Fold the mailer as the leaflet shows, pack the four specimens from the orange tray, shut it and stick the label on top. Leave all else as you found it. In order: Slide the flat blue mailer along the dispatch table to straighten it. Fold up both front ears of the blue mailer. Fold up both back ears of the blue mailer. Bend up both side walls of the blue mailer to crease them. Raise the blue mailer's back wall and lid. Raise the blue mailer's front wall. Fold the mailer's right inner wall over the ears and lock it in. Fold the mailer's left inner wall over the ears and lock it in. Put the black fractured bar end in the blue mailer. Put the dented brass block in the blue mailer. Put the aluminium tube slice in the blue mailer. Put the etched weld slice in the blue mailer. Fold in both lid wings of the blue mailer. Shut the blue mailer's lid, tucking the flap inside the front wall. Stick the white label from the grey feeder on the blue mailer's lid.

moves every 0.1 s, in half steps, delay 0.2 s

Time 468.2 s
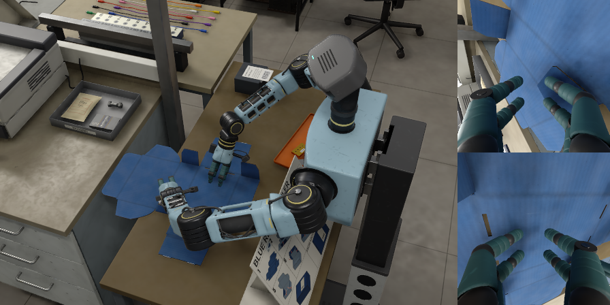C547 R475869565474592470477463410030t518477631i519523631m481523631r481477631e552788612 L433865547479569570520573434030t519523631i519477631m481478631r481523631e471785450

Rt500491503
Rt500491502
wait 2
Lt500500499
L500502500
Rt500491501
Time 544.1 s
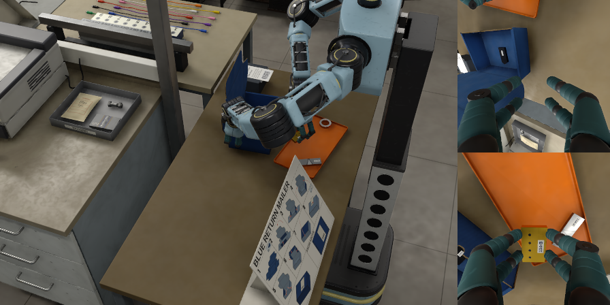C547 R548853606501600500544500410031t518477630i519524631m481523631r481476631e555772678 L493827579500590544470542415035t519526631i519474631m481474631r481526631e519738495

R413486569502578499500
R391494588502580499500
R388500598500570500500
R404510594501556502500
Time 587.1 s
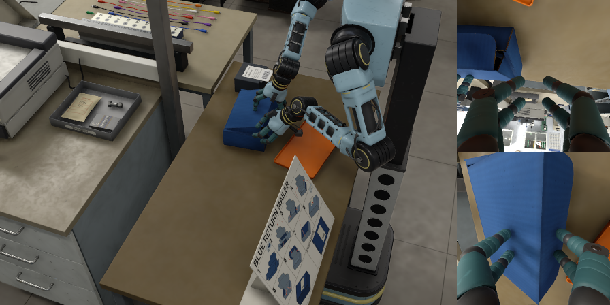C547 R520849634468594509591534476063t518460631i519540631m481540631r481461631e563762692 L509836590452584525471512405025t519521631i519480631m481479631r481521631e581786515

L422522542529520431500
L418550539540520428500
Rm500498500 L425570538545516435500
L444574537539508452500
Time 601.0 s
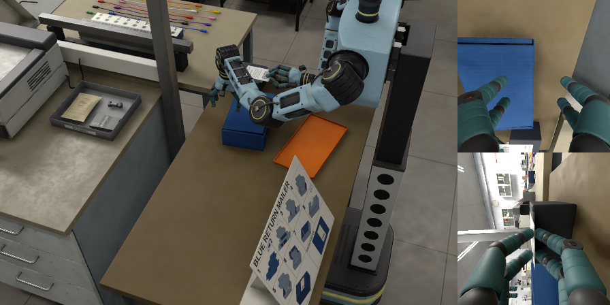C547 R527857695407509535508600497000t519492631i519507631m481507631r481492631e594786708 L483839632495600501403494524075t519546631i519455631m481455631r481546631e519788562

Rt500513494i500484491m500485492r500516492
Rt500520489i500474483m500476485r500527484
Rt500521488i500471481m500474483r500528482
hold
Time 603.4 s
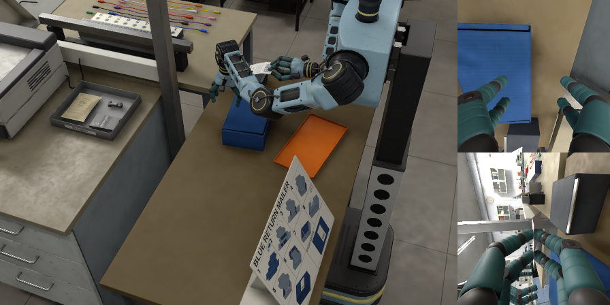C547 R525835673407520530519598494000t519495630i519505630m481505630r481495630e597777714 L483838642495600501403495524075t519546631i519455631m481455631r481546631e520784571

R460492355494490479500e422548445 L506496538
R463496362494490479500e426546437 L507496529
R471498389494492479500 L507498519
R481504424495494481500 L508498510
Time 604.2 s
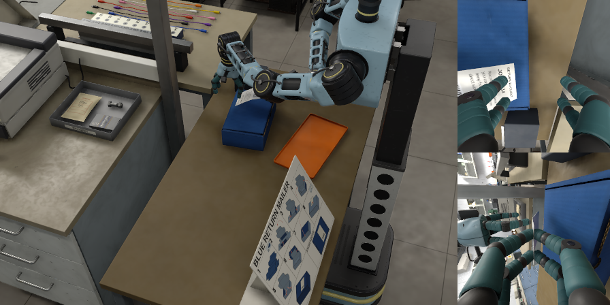C547 R516839643413544522543590490000t519495630i519505630m481505630r481495630e578788700 L486839650495600501403495525075t519546631i519455631m481455631r481546631e523779580

R501542497491500461500 L526526490
R501536497490500459500 L520530492
R501528497492500462500 L513538495
R499520498492500469500 L507540497
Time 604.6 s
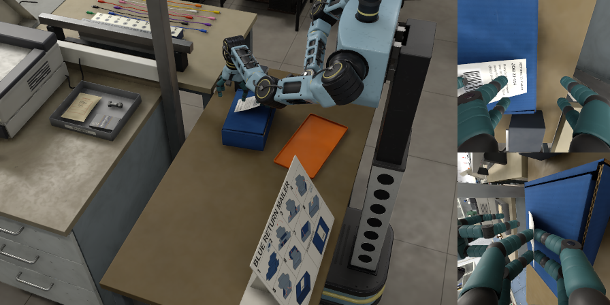C547 R516846642425563520561578485000t519495630i519505630m481505630r481495630e578787700 L490844649495600501403494525075t519546631i519455631m481455631r481546631e524783578

R500512500495500481500t500518490i500472481m500474482 L505542496
L503538497
L503534497
L501530497
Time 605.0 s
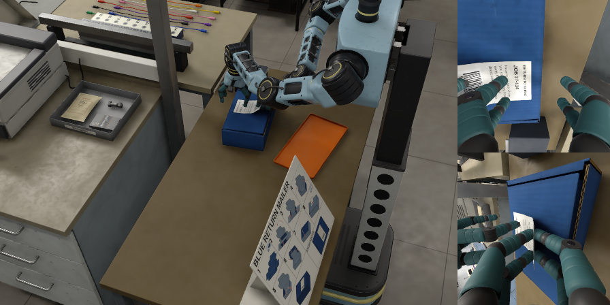C547 R516849642432571518569570483000t519495630i519505630m481505630r481495630e577786701 L491850649495600501403495525075t519546631i519455631m481455631r481546631e526784579

L501520497
hold
hold
hold
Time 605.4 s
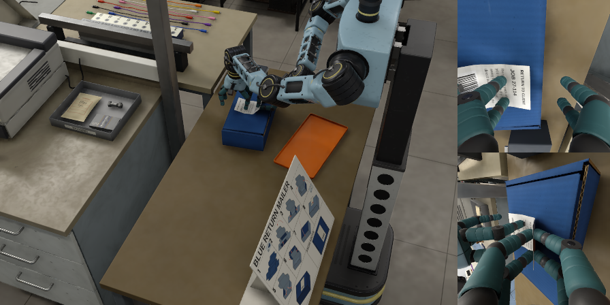C547 R516849642432571518569570483000t519495630i519505630m481505630r481494630e577786701 L491852649496600501403496525077t519546631i519453631m481453631r481546631e527783581

Rt500514493i500478487m500480488r500520488
Rt500505498i500492497m500493497r500507497
Rt500499500i500501500m500501500r500499500
Rt500497500i500503500m500503500r500497500 Li500502501m500501501
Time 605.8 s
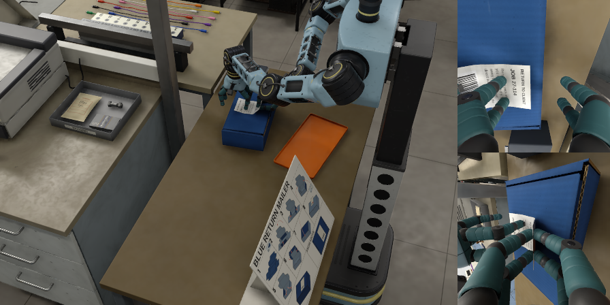C547 R515849642432571518569570483000t519494631i519505631m481506630r481494630e577786701 L491852649497600501403497525077t519546631i519453631m481453631r481546631e527782581

Rt500495500i500505500m500505500r500495500
Rt500482500i500519499m500518500r500482500
Ri500523499m500522500
Rt500487500i500523498m500516500 Lm500501501
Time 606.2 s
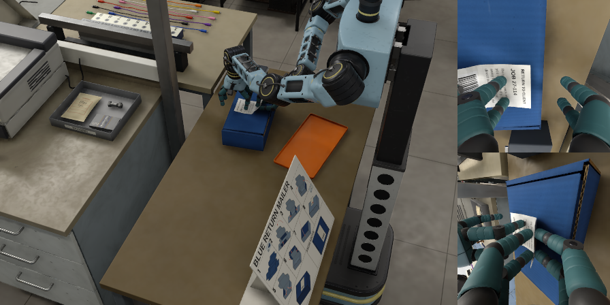C547 R516849642432571517569570483008t519488631i519511631m481512630r481488630e577786701 L491852649497600501403497525077t519546631i519453631m481454631r481546631e527782581

Ri500517498m500510500r500493500
R505500496499500498500t500498500i500513498m500505500 Li500503501m500502501
Rm500505501
Ri500511500 Li500504501
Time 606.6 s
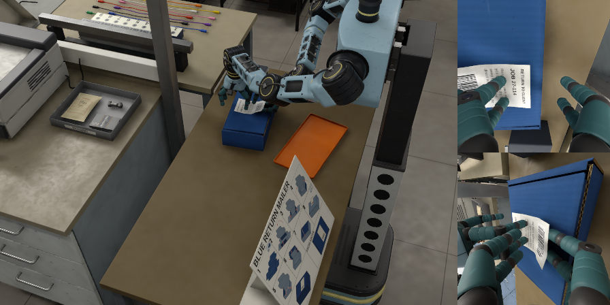C547 R515848642432571517569571483036t519475631i519527629m481526630r481475631e577785701 L491852649498600501403497525077t519546631i519452631m481453631r481546631e527782581

Ri500510501 Lm500503501
Ri500510502
Li500505501
Ri500509502m500504501 Lm500503501
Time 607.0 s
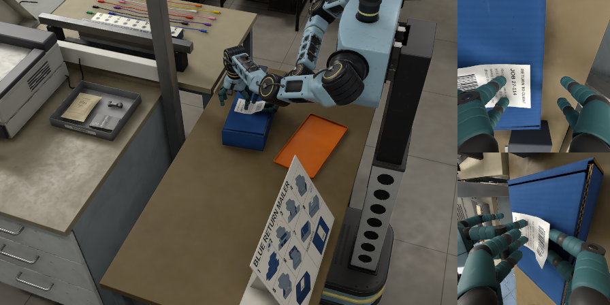C547 R515848642432571517569570483037t519474631i519528629m481526630r481474631e577785701 L491852649497600501403497525077t519546631i519453631m481453631r481546631e527783581

Ri500508503m500504502 Lm500503501
R504504500 Li500504502
R510504498i500508503
R514506497i500507503
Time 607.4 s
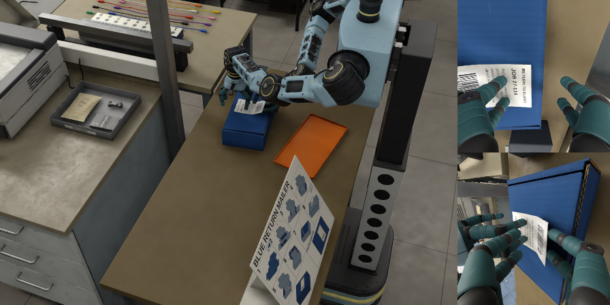C547 R516848642432571517569570483037t519474631i519528630m481526632r481474631e577785701 L491852649497600501403497525076t519546631i519454631m481454631r481546631e527782581

R518506497 Li500504501
R516504498
R512504497m500505500
hold
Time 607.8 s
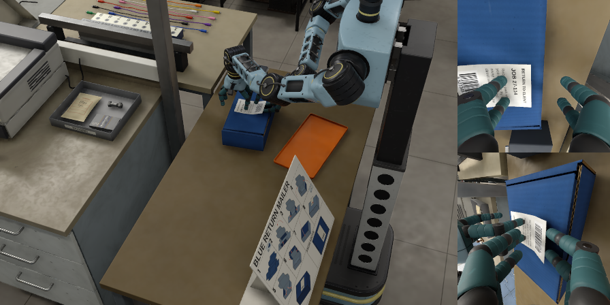C547 R518848642432571517569570483035t519474631i519525632m481526632r481474631e577786701 L491852649497600501403497525076t519546631i519454631m481454631r481546631e527782582

hold
Rm500505500
hold
R506504498i500510500
R517500495
R534494493
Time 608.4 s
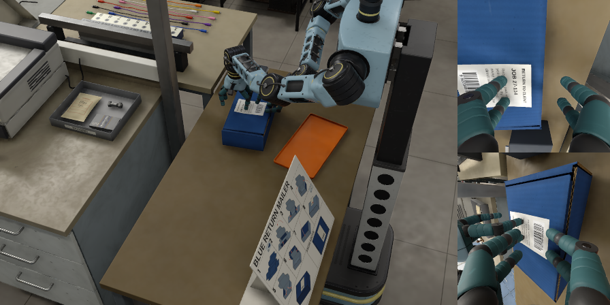C547 R518848641432571517569570483035t519474631i519525632m481526631r481474631e578786701 L491852649497600501403497525076t519546631i519454631m481454631r481546631e527782581

R551480497m500505501 Li500505501
R560464504m500503501e520488522
R562448521i500499500m500498500
R559442535i500494499m500496499 L500512496m500502500
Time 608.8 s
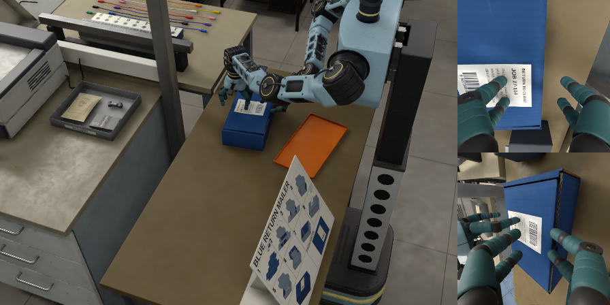C547 R526845641432571517569570483043t519474631i519534632m481531632r481474631e580786703 L491852649497600501403497525076t519546631i519454631m481454631r481546631e527782581

R546446551i500492499 L507494495
R535456561503502501500 L516474492i500504500
R529464573513510510500m500498500 L532470488501500504500i500503500
R530470583521514522500 L550472485500500500500i500499499m500499500
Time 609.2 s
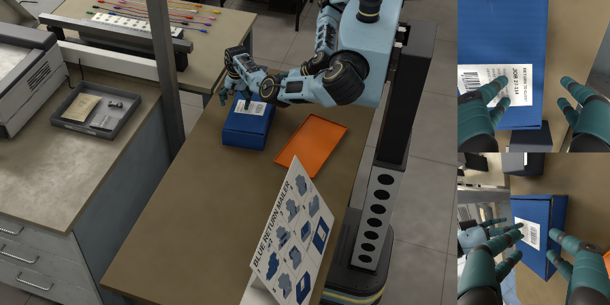C547 R534836649432572517569570482037t519474631i519528631m481527631r481474631e588779711 L492851648496600501403496525073t519546631i519457632m481456631r481546631e526785579

R532478597518508534500 L573486478500500494500i500497500
R531486602507496540500 L582492479498500490500i500496500m500498500
R526492576501492530500 L564496483i500497500
R518496540
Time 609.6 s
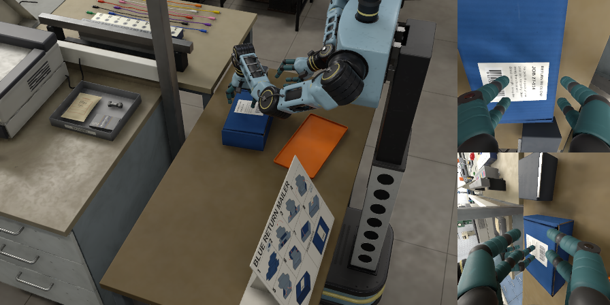C547 R539831666421556525554583486036t519474631i519526631m481526631r481474631e602771718 L504848645499600501403498524075t519546631i519455632m481455631r481546631e527791572

hold
R500500500501498502500
L500500496
R501500497
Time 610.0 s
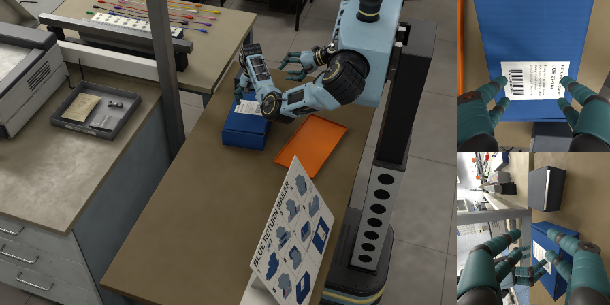C547 R540831670418553523551585488036t519474631i519526631m481526631r481474631e609766719 L506848644500600500403500525076t519546631i519454631m481454631r481546631e528792571

hold
L504506499
L501520497
L499530498
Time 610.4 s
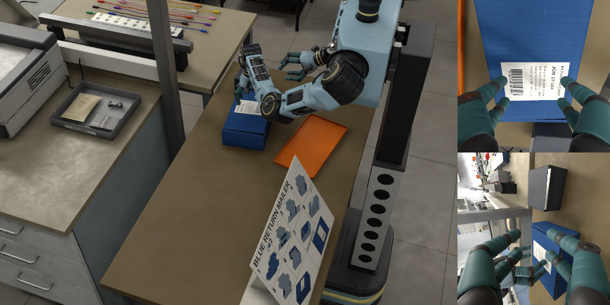C547 R540831670418552522551585488036t519474631i519526631m481526631r481474631e610766719 L507848645500600500403500525076t519546631i519454631m481454631r481546631e528793571

L501532497
L501528497
L501522497
L501522497
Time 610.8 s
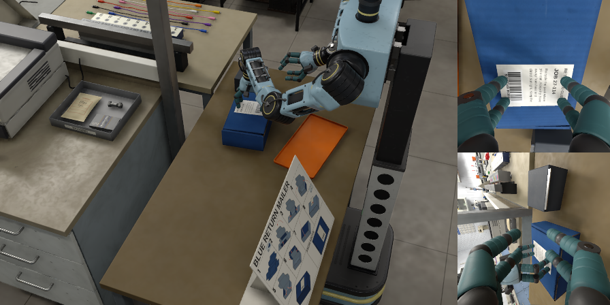C547 R540831669418552523551585488036t519474631i519526631m481526631r481474631e609766719 L506852645501600500403501525076t519546631i519454631m481454631r481546631e529793571

hold
hold
hold
hold
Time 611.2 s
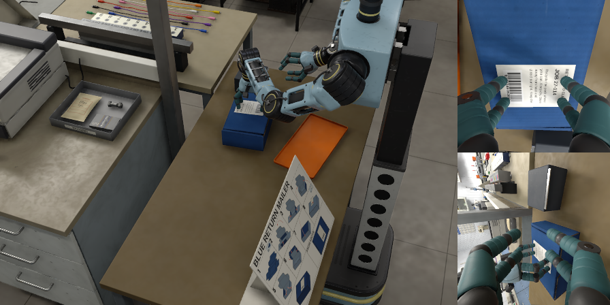C547 R540831669418552522551585488036t519474631i519526631m481526631r481474631e609766719 L506853645503600500403503525076t519546631i519454630m481454631r481546631e529792573

hold
L503494497
L502470495i500500501
L502446493
L502426484
L503420464
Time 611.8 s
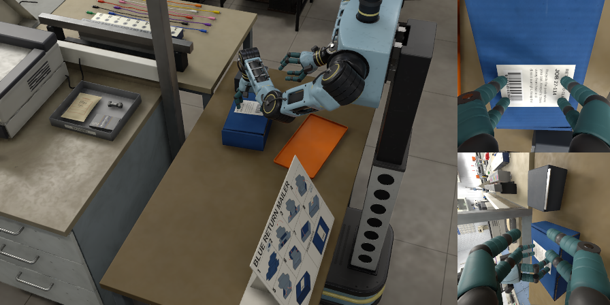C547 R540831670418553522551585488036t519474631i519526631m481526631r481474631e610766719 L506850645502600500403502525076t519546631i519454631m481454631r481546631e528793571

L504420440
L504420412
L505424397e469504411
L504446417e472496429
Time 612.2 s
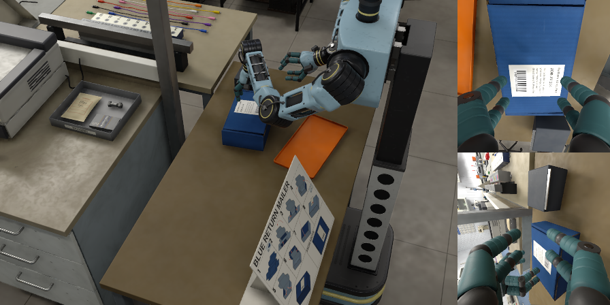C547 R540831670418552522551585488036t519474631i519526631m481526631r481474631e610766719 L507837638500600501403500524076t519546631i519454631m481454631r481546631e525794562

L502470452
hold
hold
hold
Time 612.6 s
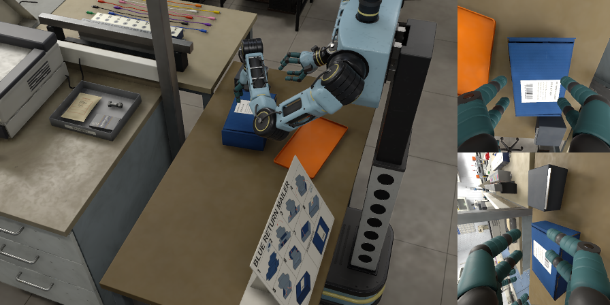C547 R540831669418552522551585488036t519474631i519526631m481526631r481474631e610766719 L507829626500600501403499524076t519546631i519454631m481454631r481546631e521794553

hold
hold
hold
L504498494
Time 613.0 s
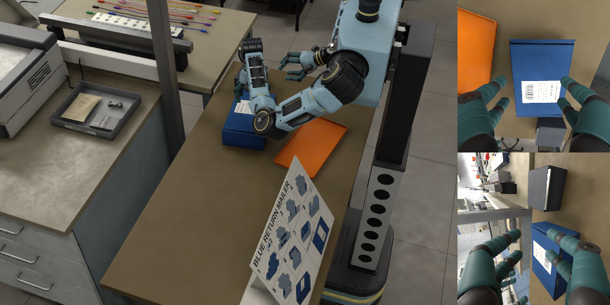C547 R540831670418553522551585488036t519474631i519526631m481526631r481474631e610766719 L507829626500600500403500525076t519546631i519454631m481454631r481546631e521793553

L504498494
hold
hold
hold
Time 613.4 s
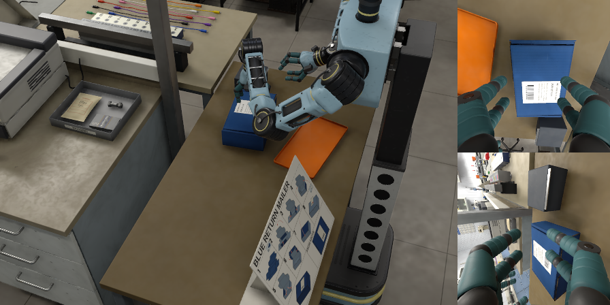C547 R540831670418553522551585488036t519474631i519526631m481526631r481474631e610766719 L507829626500600500403500525076t519546631i519454631m481454631r481546631e521794553

hold
hold
hold
hold
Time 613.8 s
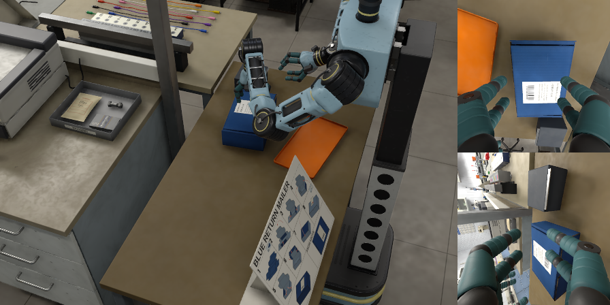C547 R540831670418553522551585488036t519474631i519526631m481526631r481474631e610766719 L507829626500600500403500525076t519546631i519454631m481454631r481546631e521794553

hold
hold
hold
hold
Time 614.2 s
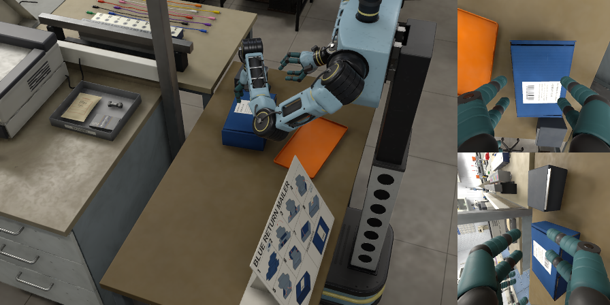C547 R540831670418553522551585488036t519474631i519526631m481526631r481474631e610766719 L507829626500600500403500525076t519546631i519454631m481454631r481546631e521794553

done
